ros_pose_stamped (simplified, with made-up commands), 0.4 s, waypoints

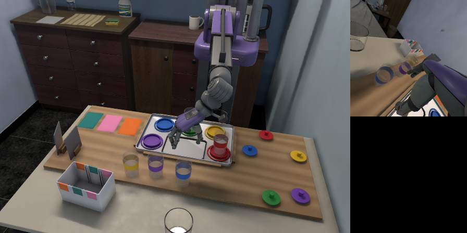R 838 21 987, -1 0 -100, 50 -87 -1, 76, tips 15 2 122, 24 93 122, 6 93 123, -9 32 79, -19 32 71. Base. Camera 1564 181 1662, -77 -22 -60, -29 96 2
pose: {position: {x: 0.8377, y: 0.0212, z: 0.9875}, orientation: {x: -0.966, y: -0.260, z: 0.005, w: 0.001}}
gripper: {position: 0.0764}
thumb: {thumb_x: 0.0151, thumb_y: 0.0018, thumb_z: 0.1224}
index: {index_x: 0.0238, index_y: 0.0932, index_z: 0.1221}
middle: {middle_x: 0.0065, middle_y: 0.0930, middle_z: 0.1232}
ring: {ring_x: -0.0089, ring_y: 0.0316, ring_z: 0.0786}
little: {little_x: -0.0185, little_y: 0.0320, little_z: 0.0706}
base: {forward: 0.0000, left: 0.0000, turn_left: 0.000}

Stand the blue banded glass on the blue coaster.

pose: {position: {x: 0.9052, y: 0.0325, z: 0.9752}, orientation: {x: -0.962, y: -0.272, z: 0.001, w: 0.003}}
gripper: {position: 0.0769}
thumb: {thumb_x: 0.0151, thumb_y: 0.0019, thumb_z: 0.1224}
index: {index_x: 0.0238, index_y: 0.0943, index_z: 0.1221}
middle: {middle_x: 0.0064, middle_y: 0.0932, middle_z: 0.1232}
ring: {ring_x: -0.0090, ring_y: 0.0315, ring_z: 0.0781}
little: {little_x: -0.0183, little_y: 0.0321, little_z: 0.0711}
base: {forward: -0.0001, left: -0.0001, turn_left: 0.000}
